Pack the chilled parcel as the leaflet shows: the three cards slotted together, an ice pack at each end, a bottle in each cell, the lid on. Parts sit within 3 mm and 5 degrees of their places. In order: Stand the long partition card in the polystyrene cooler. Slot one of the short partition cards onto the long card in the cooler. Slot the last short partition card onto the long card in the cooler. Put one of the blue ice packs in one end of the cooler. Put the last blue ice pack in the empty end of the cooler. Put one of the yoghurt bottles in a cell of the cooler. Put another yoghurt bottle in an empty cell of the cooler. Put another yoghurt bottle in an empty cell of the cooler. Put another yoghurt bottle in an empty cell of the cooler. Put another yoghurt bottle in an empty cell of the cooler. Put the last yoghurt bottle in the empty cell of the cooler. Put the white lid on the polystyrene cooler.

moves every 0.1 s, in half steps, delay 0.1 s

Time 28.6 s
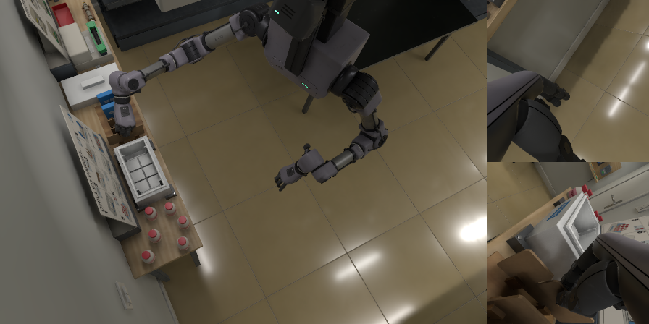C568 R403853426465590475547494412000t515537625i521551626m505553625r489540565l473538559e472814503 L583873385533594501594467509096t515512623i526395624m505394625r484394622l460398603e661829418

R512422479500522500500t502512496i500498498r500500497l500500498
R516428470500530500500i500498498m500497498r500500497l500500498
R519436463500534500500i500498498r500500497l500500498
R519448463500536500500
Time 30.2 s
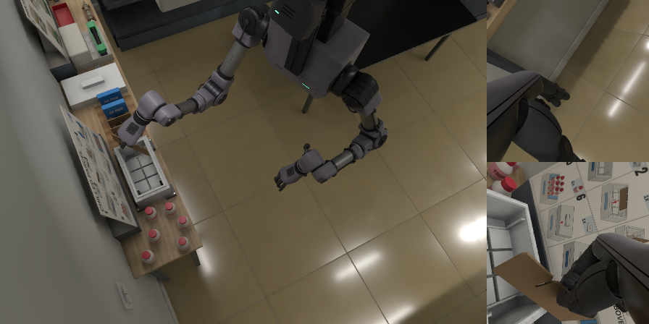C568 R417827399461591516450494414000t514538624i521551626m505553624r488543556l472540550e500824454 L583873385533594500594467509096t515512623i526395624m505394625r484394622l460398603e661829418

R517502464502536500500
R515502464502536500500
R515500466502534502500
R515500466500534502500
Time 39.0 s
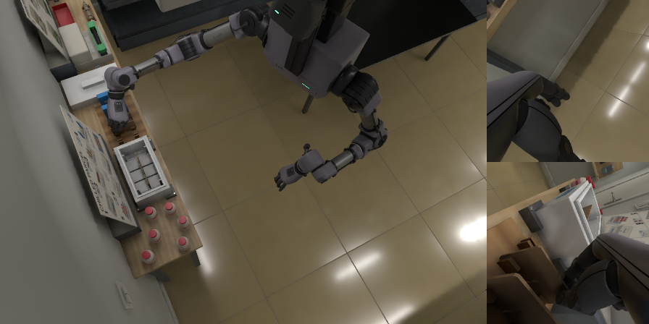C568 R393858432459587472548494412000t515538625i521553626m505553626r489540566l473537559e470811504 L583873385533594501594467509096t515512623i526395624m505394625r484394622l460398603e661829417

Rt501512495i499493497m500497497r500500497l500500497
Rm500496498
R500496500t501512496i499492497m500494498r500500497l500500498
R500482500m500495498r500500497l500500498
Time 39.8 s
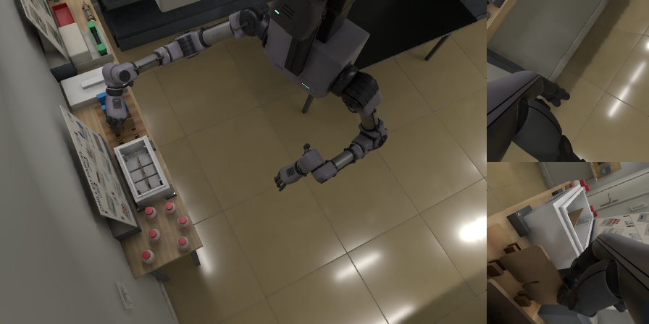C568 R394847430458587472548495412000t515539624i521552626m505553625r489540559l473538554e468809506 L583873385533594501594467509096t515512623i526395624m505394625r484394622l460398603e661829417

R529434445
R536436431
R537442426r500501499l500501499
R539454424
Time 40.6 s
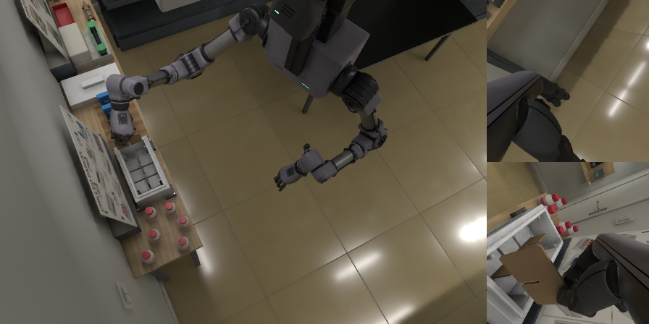C568 R409828400459587472548494412000t515539624i521552626m505553625r488543556l472540551e472814483 L583873385533594500594467509096t515512623i526395624m505394625r484394622l460398603e661829418

R545500415
R542500419
R537502426
R527506447
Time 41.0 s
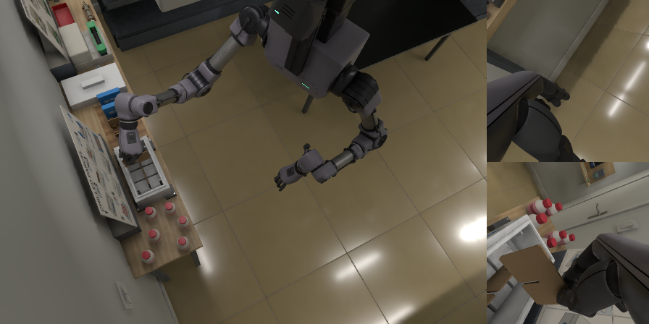C568 R419828380459587472548494412000t515539624i521552626m505553625r488543555l472540551e482816460 L583873385533594500594467509096t515512623i526395624m505394625r484394622l460398603e661829418

R518512468
R507510486
hold
hold
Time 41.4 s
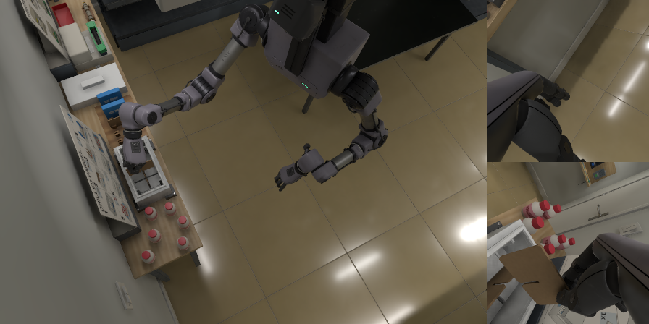C568 R422830376459587472548494412000t515539624i521552626m505553625r488543555l472540551e485816456 L583873385533594501594467509096t515512623i526395624m505394625r484394622l460398603e661829418

hold
R502514500500500498500
R502528500499498496500
R502534502
R500532502
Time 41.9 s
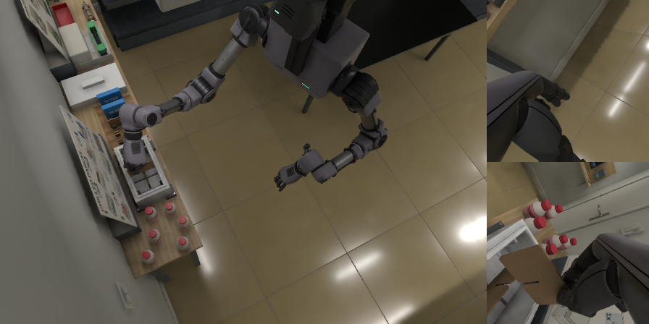C568 R422833375461587471548493413000t515539624i521552626m505553625r488543555l472540551e485817457 L583873385533594501594467509096t515512623i526395624m505394625r484394622l460398603e661829417

R500530500
R500532500
R500538500
R500540500
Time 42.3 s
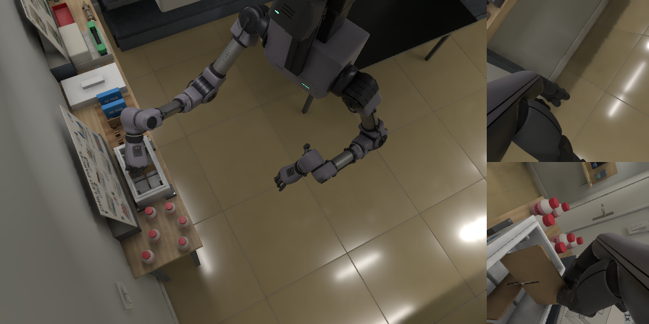C568 R422841376461587471548493413000t515539624i521552626m505553625r488543555l472540551e487819458 L583873385533594501594467509096t515512623i526395624m505394625r484394622l460398603e661829417

R500538500
R500532500
R500532500
R500532500
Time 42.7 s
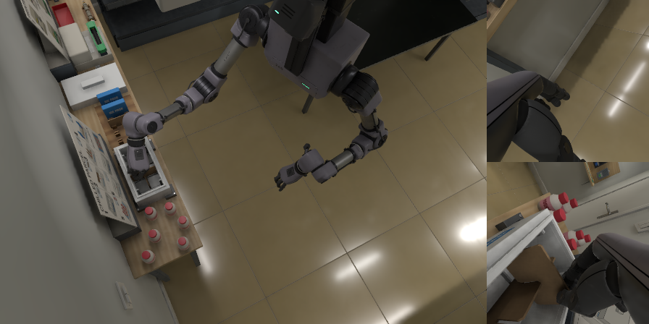C568 R422848376461587471548493413000t515539624i521552626m505553625r488543555l472540551e488820459 L583873385533594501594467509096t515512623i526395624m505394625r484394622l460398603e661829417

R500528500
R502520500
R502512500
hold
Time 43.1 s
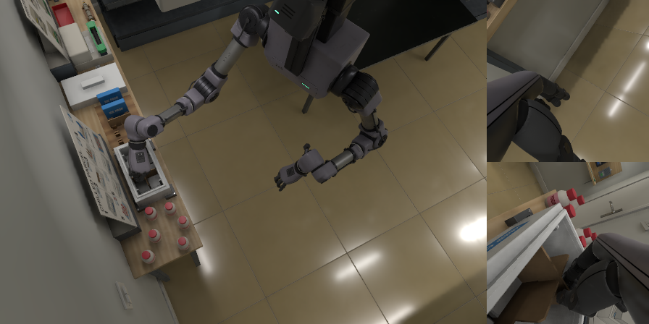C568 R422854376461587471548493413000t515539624i521552626m505553625r488543555l472540551e489821459 L583873385533594501594467509096t515512623i526395624m505394625r484394622l460398603e661829417

hold
Rt501506498i500496498m500498499
Rt501500500i500499500m500499500
Rt500499500i500501500m500501500
hold
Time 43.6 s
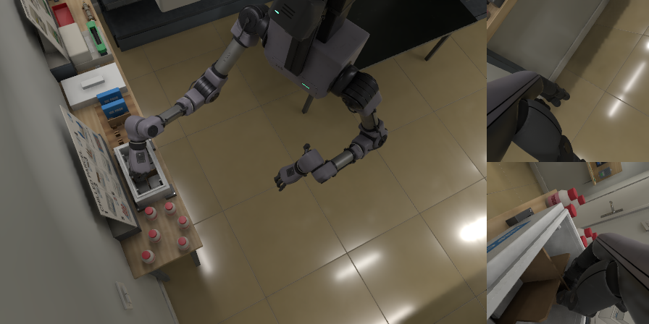C568 R422855376461587471548493413000t515538624i521553626m505553625r488543555l472540551e489821459 L583873385533594501594467509096t515512623i526395624m505394625r484394622l460398603e661829418

Rt500499500i500501500m500501500
Ri500504501m500502500
Rt500496499i501509499m500505500r500500501
Rt500494499i501509498m500506500r500498505l500499504
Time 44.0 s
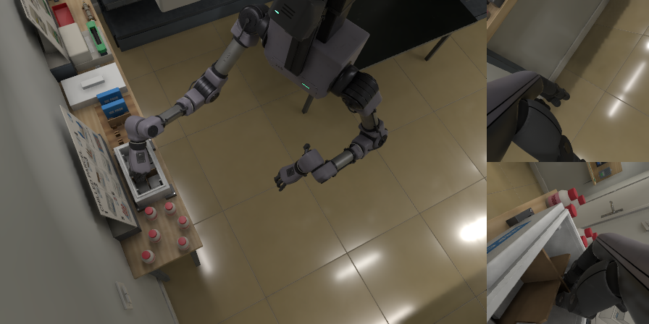C568 R422855376461587471548493413002t515536625i521552626m505554625r488543555l472540551e489821459 L583873385533594501594467509096t515512623i526395624m505394625r484394622l460398603e661829417

Rt500495499i501512499m500505500r500499505
Rt500499500i500505500r500499505l500499505
R498498500t500502501i500500501r500499505l500499504
Rr500499505l500499504
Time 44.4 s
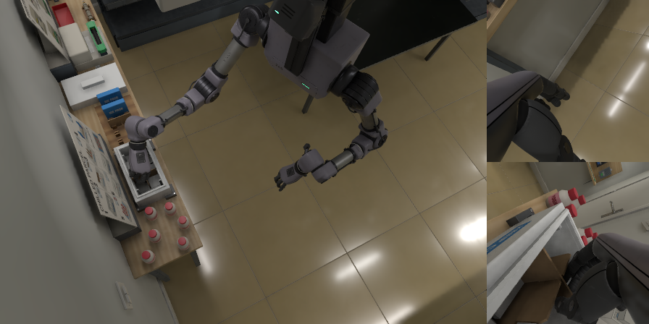C568 R422855376461587471548493413016t515531624i522564625m505560625r488542561l473539555e489821459 L583873385533594501594467509096t515512623i526395624m505394625r484394622l460398603e661829417

R500488500r500499503
R500470500r500499502
R494456510
R484448528502500498500
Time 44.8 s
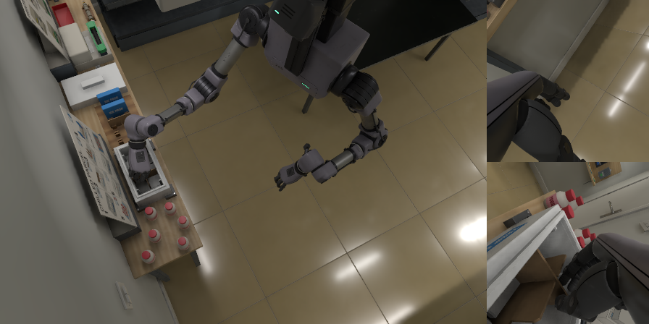C568 R422852376461587471548493413013t515533625i522561626m505561625r489540566l473538559e488820459 L583873385533594501594467509096t515512623i526395624m505394625r484394622l460398603e661829417

R473460553505500495500
R459478574505502495500
R453496588507502494500
R452500592507500494500
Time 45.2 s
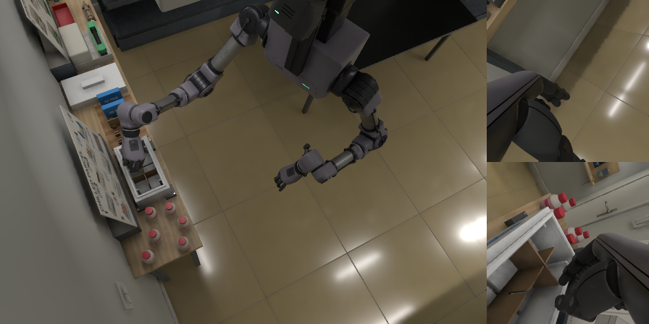C568 R415843389463589474547494412013t515533625i522561626m505561625r489540566l473538559e480818471 L583873385533594501594467509096t515512623i526395624m505394625r484394622l460398603e662829417

R452500590507500492500
R453500588507502492500
R453500588507502494500
R453502588507502494500
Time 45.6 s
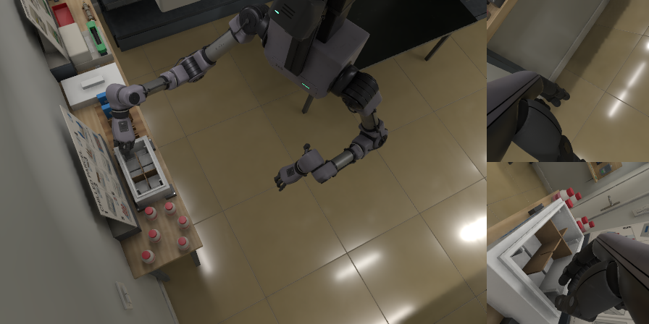C568 R406843407467592478547496412013t515533625i522561626m505561625r489540566l473538559e473815482 L583873385533594501594467509096t515512623i526395624m505394625r484394622l460398603e662829417

R452502590507502494500
R452500590507500494500
R457500585505500493500
R460502578505502495500
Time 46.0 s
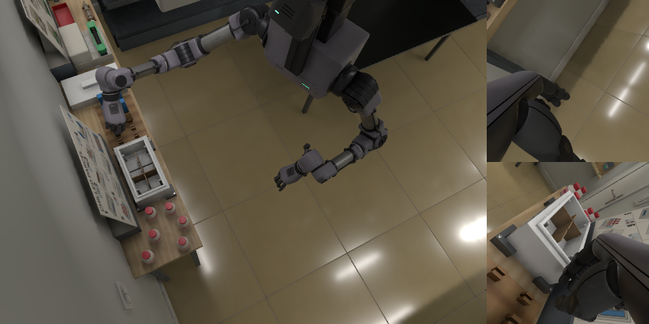C568 R396844427471594483546499411013t515533625i522561626m505561625r489540566l473538559e466808494 L583873385533594501594467509096t515512623i526395624m505394625r484394622l460398603e662829417

R466508562505502497500
R478518540503500497500
R490518521
R497510507
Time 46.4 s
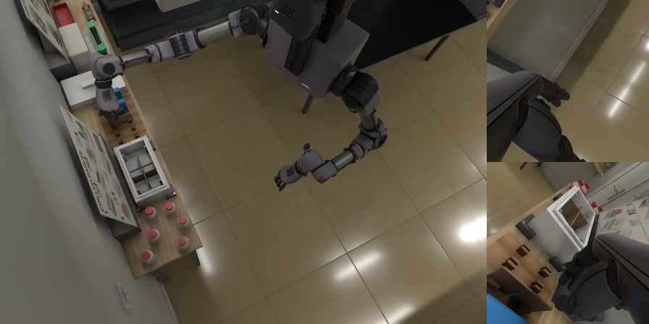C568 R389846441474596486545500411013t515533625i522561626m505561625r489540566l473538559e462802498 L583873385533594501594467509096t515512623i526395624m505394625r484394622l460398603e661829417

hold
hold
R499512496502502500500
R499526496
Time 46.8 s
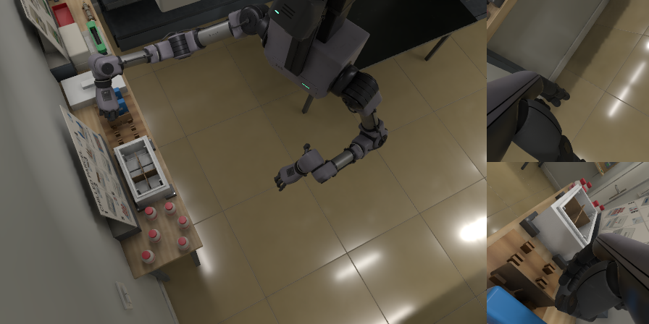C568 R389847441474596487545500411013t515533625i522561626m505561625r489540566l473538559e462803497 L583873385533594501594467509096t515512623i526395624m505394625r484394622l460398603e661829417

R499536496
R500538498
R500532500
R500526500
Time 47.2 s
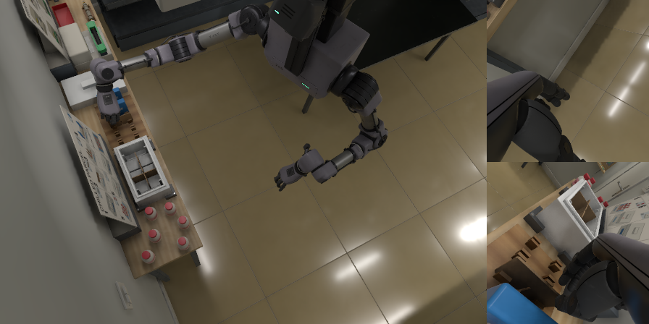C568 R389854441474596487545500411013t515533625i522561626m505561625r489540566l473538559e462804495 L583873385533594501594467509096t515512623i526395624m505394625r484394622l460398603e661829418

R500514500
R500504500
hold
hold
Rt500503500i500497500m500499500
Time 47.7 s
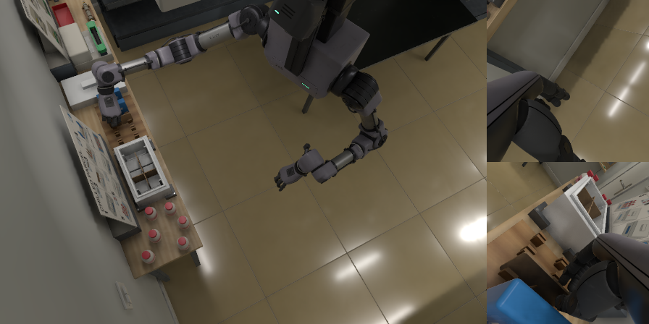C568 R389857441474596487545500410013t515533625i522561626m505561625r489540566l473538559e463804494 L583873385533594501594467509096t515512623i526395624m505394625r484394622l460398603e661829417

Rt500506500i499494500m500495500
Rt500506500i499494500
Rt500506499i499493499m500495500
R500496500t500505499i499494499m500495500
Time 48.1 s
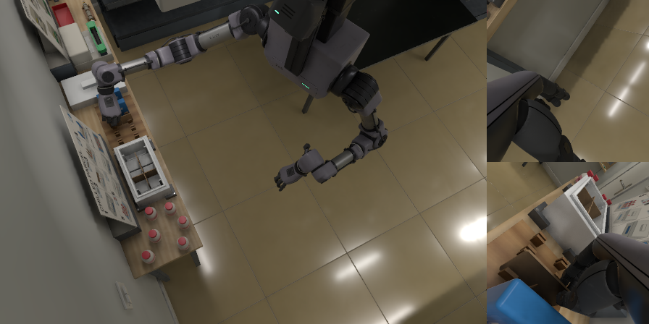C568 R389857441474596488545500410001t515539625i521555626m505556625r489540566l473538559e463804494 L583873385533594501594467509096t515512623i526395624m505394625r484394622l460398603e661829417

R500480500t500501500i500498500m500495500
R502460498t501504499i500498499m500500499
R506442489t501509497i500496498m500499498r500501498l500500499
R513432473t502514495i500494497m500497497r500500497l500500497
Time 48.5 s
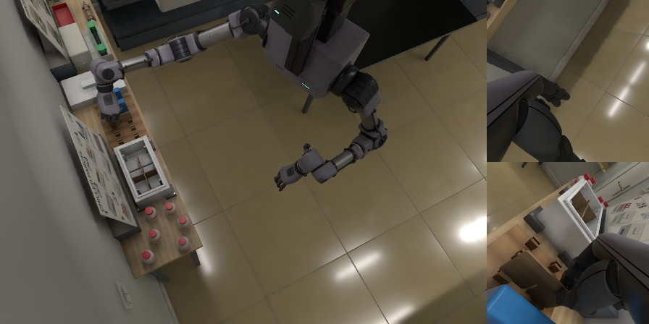C568 R389851440474596488545501410000t515539625i521553626m505554625r489540566l473538559e463804495 L583873385533594501594467509096t515512623i526395624m505394625r484394622l460398603e661829417

R525434447m500495498r500500497
R536442429r500500497l500500498
R543446417i499493498r500500497l500500498
R543450417r500500497l500500498
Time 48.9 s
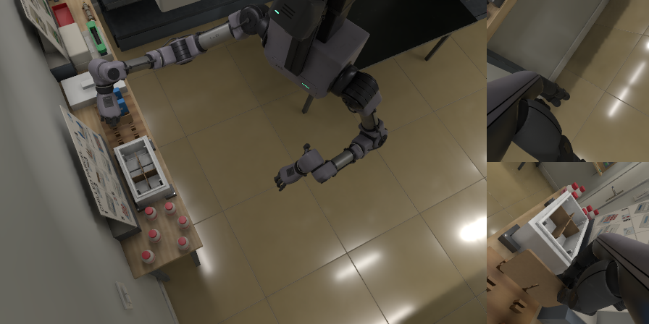C568 R396836425474596488544501410000t515541624i521554625m505554625r489540561l473538556e464805490 L583873385533594501594467509096t515512623i526395624m505394625r484394622l460398603e661829418

R543458415r500500497l500500498
R545466413498500498500
R548476408r500501497l500501498
R550486407
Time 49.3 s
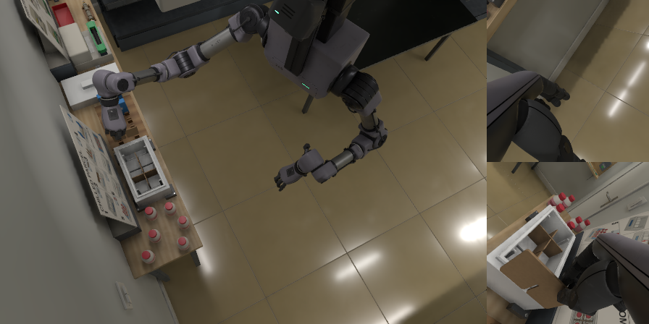C568 R405829409474596487544500410000t515540624i521554626m505554625r489540559l473538554e466807479 L583873385533594500594467509096t515512623i526395624m505394625r484394622l460398603e661829418

R546494410
R540500420r500501499l500501498
R530508440
R519512463
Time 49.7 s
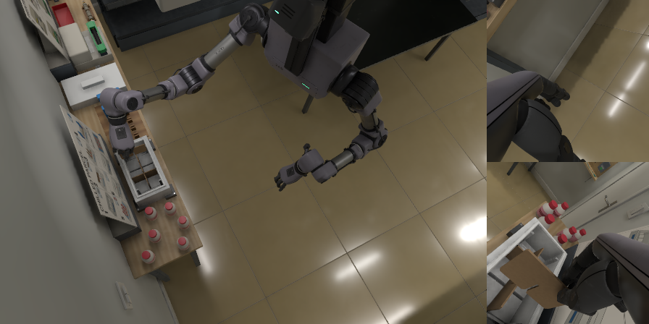C568 R415828389475596487544499410000t515540624i521554626m505554625r488542556l472540551e474808460 L583873385533594500594467509096t515512623i526395624m505394625r484394622l460398603e661829418

R509510484
R503504495
hold
hold
hold
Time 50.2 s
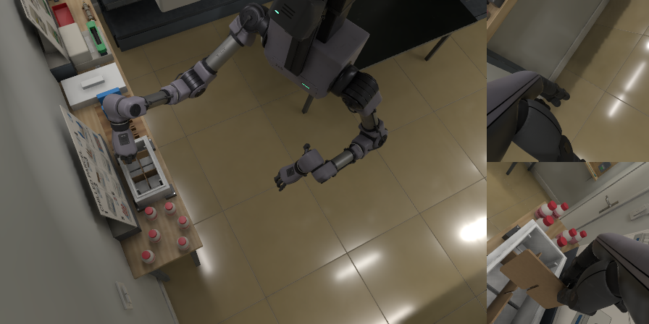C568 R416829387475596487545499410000t515540624i521554626m505554625r488542556l472540551e476809458 L583873385533594501594467509096t515512623i526395624m505394625r484394622l460398603e661829418

hold
R498508502497500497500
R499516504493498495500
R499520504492496493500
R498522502495498495500
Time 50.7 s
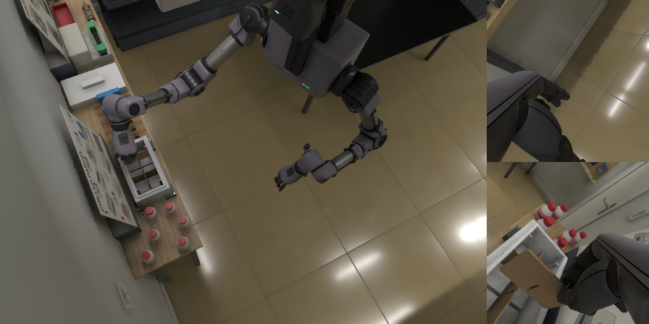C568 R416832387478596483546495411000t515540624i521554626m505554625r488542556l472540551e475810461 L583873385533594501594467509096t515512623i526395624m505394625r484394622l460398603e661829417

R498526500
R500530500498500498500
R502532500
R500532500
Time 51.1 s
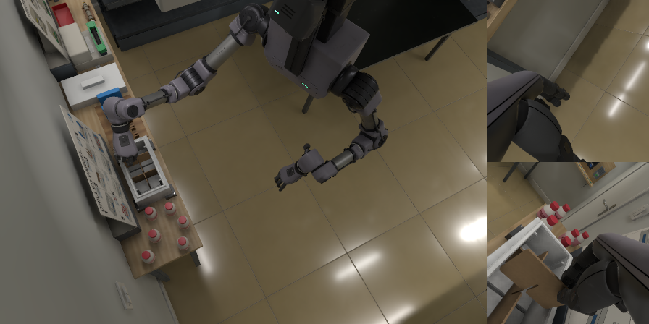C568 R416838387479596481546492411000t515540624i521554626m505554625r488542556l472540551e475810462 L583873385533594501594467509096t515512623i526395624m505394625r484394622l460398603e661829417

R500536500
R500538500
R500536500
R500534500
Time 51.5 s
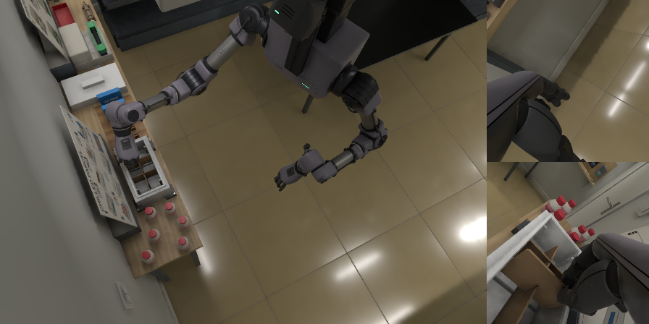C568 R416847387479596481546492411000t515540624i521554626m505554625r488542556l472540551e477812462 L583873385533594501594467509096t515512623i526395624m505394625r484394622l460398603e661829417

R500532500
R502530500
R502526500
R500520500
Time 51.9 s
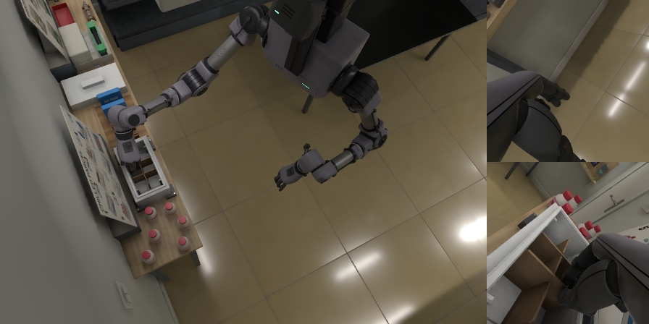C568 R416853387479596481546492411000t515540624i521554626m505554625r488542556l472540551e478813462 L583873385533594501594467509096t515512623i526395624m505394625r484394622l460398603e661829418

R500512500
R500504500
hold
hold
Rt501505499i500496499m500498499r500501500
